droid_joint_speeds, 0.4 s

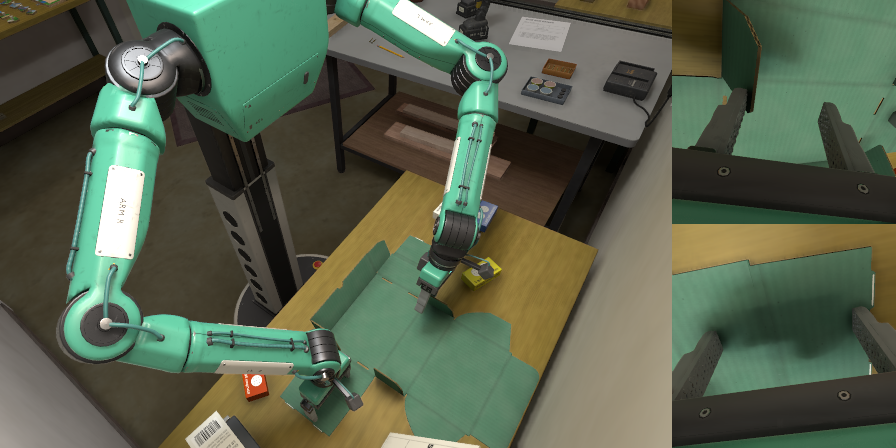R joints 55 52 -101 91 62 -53 52, 481 -336 875, 1 0 -100, 0 -100 0, 107. L joints 67 13 -107 76 84 -49 65, 550 -44 946, -6 -30 -95, 2 -95 30, 60. Torso joints 907. Base. Camera 758 -548 1843, -45 48 -76, 79 61 -8

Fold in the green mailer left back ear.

[0.00, 0.00, 0.00, 0.00, 0.00, 0.00, 0.00, 0.01, 0.02, -0.40, 0.11, -1.08, 0.70, -1.12, -0.78, 0.37, 0.000, 0.000, 0.000, 0.000]
